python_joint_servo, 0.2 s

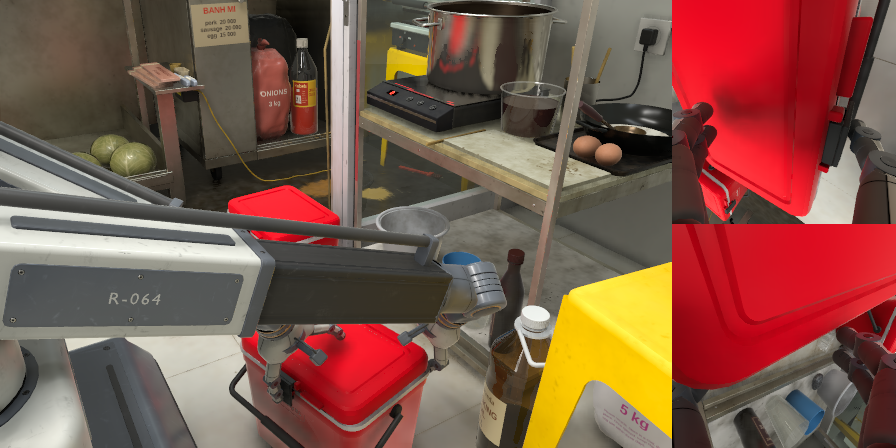R joints 0 70 246 40 -74 -114, 675 -21 215, 0 61 -79, -19 78 60, 96, tips 0 -58 145, 12 55 147, -12 54 147. L joints -36 64 26 -33 -56 65, 480 -3 236, 42 25 -87, -87 -17 -47, 122, tips 0 68 148, 12 -72 146, -12 -72 146. Torso joints 132. Camera 150 -656 864, 45 76 -46, 86 -51 0
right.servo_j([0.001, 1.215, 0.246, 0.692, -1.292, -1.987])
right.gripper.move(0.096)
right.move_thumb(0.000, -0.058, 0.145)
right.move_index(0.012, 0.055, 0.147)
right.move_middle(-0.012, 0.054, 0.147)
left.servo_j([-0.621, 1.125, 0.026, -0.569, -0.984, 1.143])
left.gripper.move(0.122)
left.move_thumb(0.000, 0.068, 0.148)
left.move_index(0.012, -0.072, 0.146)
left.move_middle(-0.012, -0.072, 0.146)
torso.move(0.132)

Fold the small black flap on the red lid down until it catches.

right.servo_j([-0.005, 1.225, 0.252, 0.693, -1.294, -1.984])
right.gripper.move(0.126)
right.move_thumb(0.000, -0.086, 0.139)
right.move_index(0.012, 0.090, 0.139)
right.move_middle(-0.012, 0.069, 0.147)
left.servo_j([-0.651, 1.121, 0.017, -0.573, -0.996, 1.172])
left.gripper.move(0.111)
left.move_thumb(0.000, 0.055, 0.152)
left.move_index(0.012, -0.074, 0.147)
left.move_middle(-0.012, -0.074, 0.147)
